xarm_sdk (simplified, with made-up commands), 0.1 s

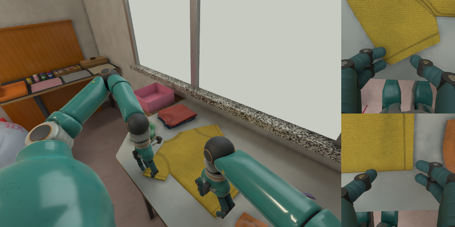R 425 -181 45, -1 1 -100, -1 -100 -1, 59, tips 0 -42 146, 12 34 147, -12 34 147. L 347 75 31, 0 0 -100, 0 -100 0, 37, tips 0 27 145, 12 -26 147, -12 -26 147. Base. Camera 166 -349 598, 50 66 -56, 77 -64 -8
right.set_servo_cartesian([425.0, -180.6, 45.4, -179.3, 0.4, -0.5])
right.set_gripper_position(400)
right.move_thumb(0.0, -41.9, 145.6)
right.move_index(11.5, 34.5, 146.5)
right.move_middle(-11.5, 34.5, 146.5)
left.set_servo_cartesian([346.9, 74.8, 31.1, -180.0, 0.0, 0.1])
left.set_gripper_position(248)
left.move_thumb(0.0, 27.4, 145.3)
left.move_index(11.5, -26.5, 146.6)
left.move_middle(-11.5, -26.5, 146.6)
base.move(0.0, 0.0, 0.0)

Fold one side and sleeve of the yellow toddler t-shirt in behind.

right.set_servo_cartesian([425.1, -180.6, 42.4, -179.3, 0.4, -0.5])
right.set_gripper_position(318)
right.move_thumb(0.0, -34.0, 145.1)
right.move_index(11.5, 29.9, 146.1)
right.move_middle(-11.5, 29.9, 146.1)
left.set_servo_cartesian([347.4, 75.7, 30.2, -180.0, 0.1, 0.1])
left.set_gripper_position(249)
left.move_thumb(0.0, 27.4, 145.2)
left.move_index(11.5, -26.7, 146.6)
left.move_middle(-11.5, -26.7, 146.6)
base.move(-0.1, 0.2, 0.0)
